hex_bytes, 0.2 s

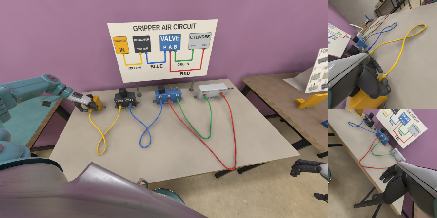R 445 408 48, 0 100 0, -37 0 93, 47, tips 15 16 124, 21 78 125, 4 78 125. L -436 503 420, 0 100 -2, -99 -1 -12, 10, tips 18 -29 106, 18 -65 107, 6 -43 73. Base. Head 21 49. Camera 1406, 0 75 66, 100 0 0

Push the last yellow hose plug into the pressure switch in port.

80080080080080080082780080080080080080080080080096E7FB6AF800800800E45800800800800800800800800800800800800800800
